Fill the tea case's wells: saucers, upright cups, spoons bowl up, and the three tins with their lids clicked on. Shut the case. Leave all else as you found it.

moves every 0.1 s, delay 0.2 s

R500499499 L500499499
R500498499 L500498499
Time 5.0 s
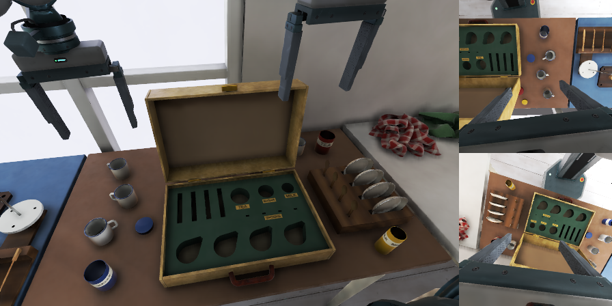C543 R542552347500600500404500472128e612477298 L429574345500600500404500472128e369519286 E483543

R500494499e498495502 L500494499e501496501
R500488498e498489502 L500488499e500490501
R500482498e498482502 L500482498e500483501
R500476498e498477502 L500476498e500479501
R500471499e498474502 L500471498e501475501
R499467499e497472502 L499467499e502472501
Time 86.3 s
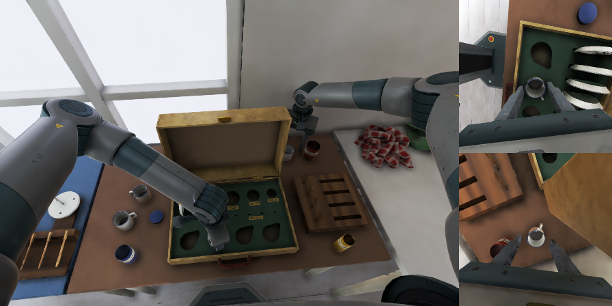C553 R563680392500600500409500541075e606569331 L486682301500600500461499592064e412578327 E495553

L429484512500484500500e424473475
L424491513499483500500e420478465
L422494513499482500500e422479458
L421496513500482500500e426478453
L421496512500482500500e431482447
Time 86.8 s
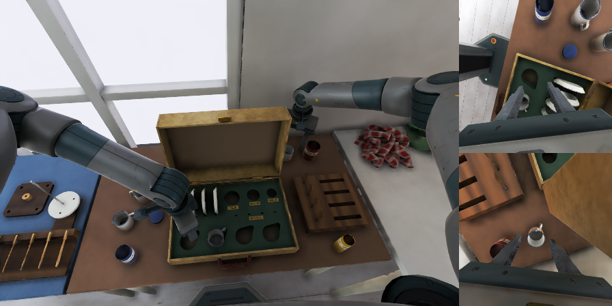C553 R563680392500600500409500541075e606569331 L460673307500600500443500582064e382567316 E495553

L422496513500482501500e433489440
L422497513500482501500
L421498513500482501500
L426502512501484500500
L434509511501485500500
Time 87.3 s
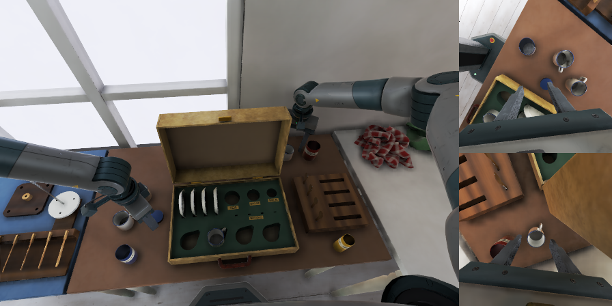C553 R563679393500600500409500541075e606569331 L427672313500600500423501564064e354561292 E495553

L451515508500489501500
L471519504500493501500
L488517502
L496513501
L500507500
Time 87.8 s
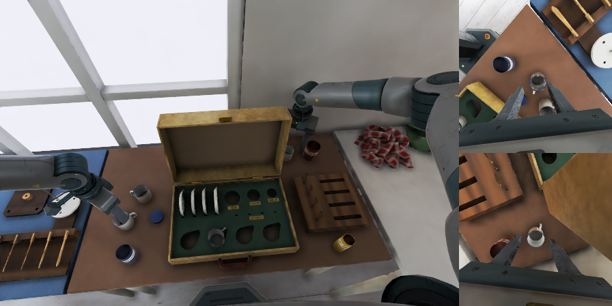C553 R564679393500600500409500541075e606569332 L405677317501600500413501550064e346561279 E495553

L500503499
hold
hold
hold
hold
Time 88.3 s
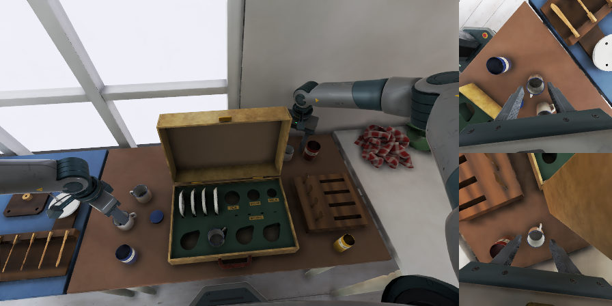C553 R563680393500600500409500541075e606569332 L404680317500600500413500549064e346562280 E495553

hold
L502499499
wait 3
L502509501500500500512
L503519502
L503524502e510511514
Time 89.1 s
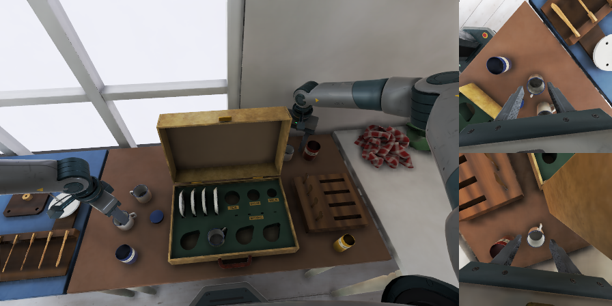C553 R563679393500600500409500541075e606569332 L405680317500600500413500549064e347563280 E495553

L502522501e509510512
L501516500
L501510498
L501505498
hold
